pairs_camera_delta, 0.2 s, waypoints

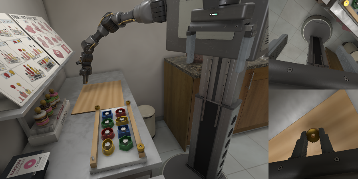R -394 -64 1161, -21 85 49, 23 -44 87, 26. L 193 -68 357, 8 90 44, -61 -30 73, 110. Base. Camera 506, -8 -90 -44

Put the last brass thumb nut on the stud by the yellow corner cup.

R: position x=+17 y=+18 z=-51 rotation rx=-1.2 ry=-8.8 rz=-4.7 grip=-3 | L: position x=+0 y=+0 z=+0 | base forward=+0 left=+0 turn_left=+0.0
